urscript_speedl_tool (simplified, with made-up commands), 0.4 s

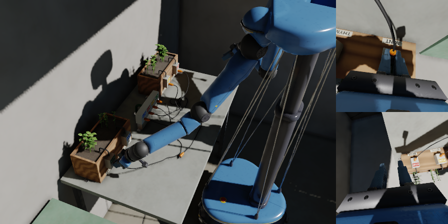R 399 1170 1911, -66 70 27, -38 0 -92, 30. L -247 1263 1045, -60 76 25, -38 1 -92, 14. Base. Camera 1350, 0 66 75, 100 -1 0

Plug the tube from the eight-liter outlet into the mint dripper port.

right: speedl(in_tool([0.000, 0.000, 0.000, 0.00, 0.00, 0.00]), a=5)
right: rq_move(174)
left: speedl(in_tool([-0.005, -0.001, 0.004, 0.00, 0.00, 0.00]), a=5)
left: rq_move(255)
set_base([0.001, 0.000, -0.002])
